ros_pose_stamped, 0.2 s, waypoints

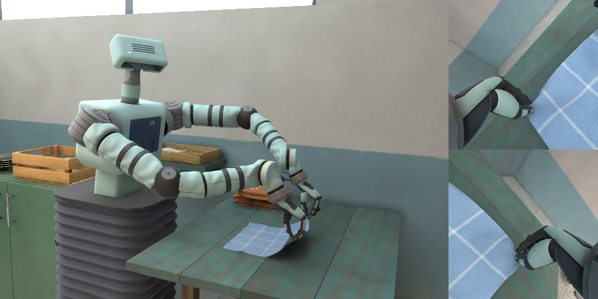R 657 -52 876, -7 0 -100, 100 0 -7, 0, tips 13 36 103, 18 47 104, 3 45 104. L 657 169 878, -6 -1 -100, -100 0 6, 0, tips 13 -32 105, 19 -42 105, 4 -42 105. Base. Camera 935 -1215 1324, -39 90 -16, 91 40 3
right_pose: {position: {x: 0.6567, y: -0.0516, z: 0.8760}, orientation: {x: -0.708, y: -0.705, z: 0.024, w: 0.022}}
right_gripper: {position: 0.0000}
right_thumb: {thumb_x: 0.0131, thumb_y: 0.0357, thumb_z: 0.1027}
right_index: {index_x: 0.0178, index_y: 0.0472, index_z: 0.1040}
right_middle: {middle_x: 0.0034, middle_y: 0.0454, middle_z: 0.1041}
left_pose: {position: {x: 0.6569, y: 0.1692, z: 0.8777}, orientation: {x: 0.706, y: -0.707, z: -0.017, w: 0.023}}
left_gripper: {position: 0.0000}
left_thumb: {thumb_x: 0.0129, thumb_y: -0.0318, thumb_z: 0.1051}
left_index: {index_x: 0.0186, index_y: -0.0424, index_z: 0.1054}
left_middle: {middle_x: 0.0036, middle_y: -0.0420, middle_z: 0.1049}
base: {forward: 0.0000, left: 0.0000, turn_left: 0.000}

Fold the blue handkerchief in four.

right_pose: {position: {x: 0.6635, y: -0.0462, z: 0.8872}, orientation: {x: -0.702, y: -0.711, z: 0.021, w: 0.017}}
right_gripper: {position: 0.0003}
right_thumb: {thumb_x: 0.0132, thumb_y: 0.0382, thumb_z: 0.1019}
right_index: {index_x: 0.0176, index_y: 0.0456, index_z: 0.1038}
right_middle: {middle_x: 0.0035, middle_y: 0.0458, middle_z: 0.1039}
left_pose: {position: {x: 0.6608, y: 0.1745, z: 0.8888}, orientation: {x: 0.712, y: -0.701, z: -0.013, w: 0.020}}
left_thumb: {thumb_x: 0.0135, thumb_y: -0.0426, thumb_z: 0.1015}
left_index: {index_x: 0.0173, index_y: -0.0358, index_z: 0.1025}
left_middle: {middle_x: 0.0038, middle_y: -0.0395, middle_z: 0.1037}
